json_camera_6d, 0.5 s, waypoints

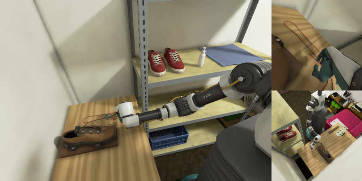R -102 186 917, 4 75 66, -43 -58 69, 5, tips 18 32 106, 18 62 108, 6 43 74, -10 40 66, -22 39 60. Base. Camera 734, -6 -78 -62
{"arm": {"position": [-0.102, 0.186, 0.917], "rotation": [-0.900, 0.311, -0.306, -0.435, -0.582, 0.687], "gripper": 0.005, "thumb": [0.018, 0.032, 0.106], "index": [0.018, 0.062, 0.108], "middle": [0.006, 0.043, 0.074], "ring": [-0.010, 0.040, 0.066], "little": [-0.022, 0.039, 0.060]}, "base": [0.000, 0.000, 0.000]}

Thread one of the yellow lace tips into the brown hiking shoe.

{"arm": {"position": [-0.153, 0.183, 0.934], "rotation": [-0.939, 0.256, -0.231, -0.343, -0.629, 0.698], "gripper": 0.005, "thumb": [0.018, 0.032, 0.106], "index": [0.018, 0.062, 0.108], "middle": [0.006, 0.043, 0.074], "ring": [-0.010, 0.040, 0.066], "little": [-0.022, 0.039, 0.060]}, "base": [0.000, 0.000, 0.000]}
